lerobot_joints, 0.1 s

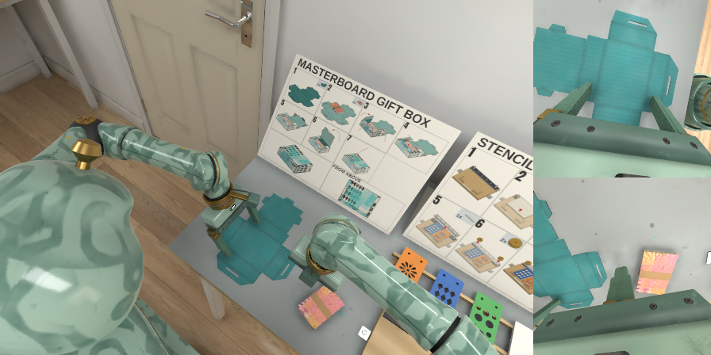R joints 107 44 -101 121 115 -92 105, 444 -155 39, 1 7 -100, -1 -100 -7, 0. L joints 81 35 -78 117 101 -85 13, 442 32 16, 0 -43 -90, -100 0 0, 102. Torso joints 208. Base. Camera 176 -185 748, 49 30 -82, 59 -81 6
{"right_j1.pos": 107.5, "right_j2.pos": 44.4, "right_j3.pos": -101.4, "right_j4.pos": 121.5, "right_j5.pos": 115.2, "right_j6.pos": -92.2, "right_j7.pos": 105.0, "right_grip.pos": 0, "left_j1.pos": 80.6, "left_j2.pos": 35.1, "left_j3.pos": -78.5, "left_j4.pos": 117.2, "left_j5.pos": 101.0, "left_j6.pos": -84.7, "left_j7.pos": 13.1, "left_grip.pos": 93, "t1.pos": 208.5, "forward.pos": 0.0, "left.pos": 0.0, "turn_left.pos": 0.0}

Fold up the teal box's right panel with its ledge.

{"right_j1.pos": 107.6, "right_j2.pos": 44.4, "right_j3.pos": -101.3, "right_j4.pos": 121.5, "right_j5.pos": 115.3, "right_j6.pos": -92.3, "right_j7.pos": 105.1, "right_grip.pos": 0, "left_j1.pos": 80.1, "left_j2.pos": 35.0, "left_j3.pos": -79.0, "left_j4.pos": 117.4, "left_j5.pos": 100.5, "left_j6.pos": -84.7, "left_j7.pos": 13.6, "left_grip.pos": 93, "t1.pos": 208.0, "forward.pos": -0.1, "left.pos": 0.1, "turn_left.pos": 0.0}
